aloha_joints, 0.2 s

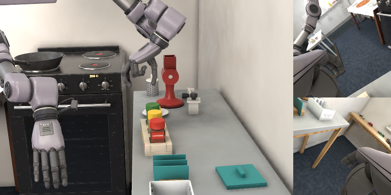R joints 33 -19 45 152 44 -161, 621 42 861, 0 0 -100, 100 0 0, 96, tips 15 -12 123, 26 105 124, 5 106 125, -16 106 122, -40 102 103. L joints 3 44 113 85 -103 -75, 364 345 1010, 0 1 -100, 22 98 1, 63, tips 15 -8 124, 24 -86 125, 5 -86 125, -11 -40 66, -27 -37 59. Torso joints 663. Base. Camera 1597 6 1352, -92 26 -30, 28 96 -2
[0.050, 0.773, 1.971, 1.484, -1.791, -1.313, 0.66, 0.015, -0.008, 0.124, 0.024, -0.086, 0.125, 0.005, -0.086, 0.125, -0.011, -0.040, 0.066, -0.027, -0.037, 0.059, 0.582, -0.332, 0.783, 2.661, 0.776, -2.807, 1.00, 0.015, -0.012, 0.123, 0.026, 0.105, 0.124, 0.005, 0.106, 0.125, -0.016, 0.106, 0.122, -0.040, 0.102, 0.103, 0.663, 0.000, 0.000, 0.000]

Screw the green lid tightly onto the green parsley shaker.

[0.032, 0.813, 2.021, 1.532, -1.763, -1.269, 0.73, 0.015, -0.004, 0.124, 0.024, -0.089, 0.125, 0.005, -0.089, 0.125, -0.012, -0.040, 0.066, -0.027, -0.038, 0.059, 0.581, -0.331, 0.784, 2.659, 0.776, -2.807, 1.00, 0.015, -0.012, 0.123, 0.026, 0.105, 0.124, 0.005, 0.106, 0.125, -0.016, 0.106, 0.122, -0.040, 0.102, 0.103, 0.663, 0.000, 0.000, 0.000]
